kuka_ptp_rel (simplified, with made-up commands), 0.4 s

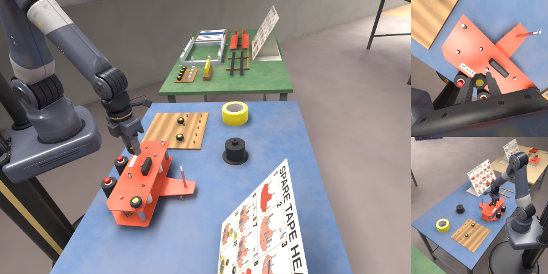R joints 57 28 114 0 38 -75, 241 -276 151, 0 0 -100, 31 -95 0, 31. Torso joints 576. Base. Camera 159 -918 625, 38 70 -61, 84 -53 -9

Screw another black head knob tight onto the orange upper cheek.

PTP_REL {A1 9.11, A2 2.66, A3 -3.08, A4 -0.07, A5 0.26, A6 -33.02}
GRIP(0.2)
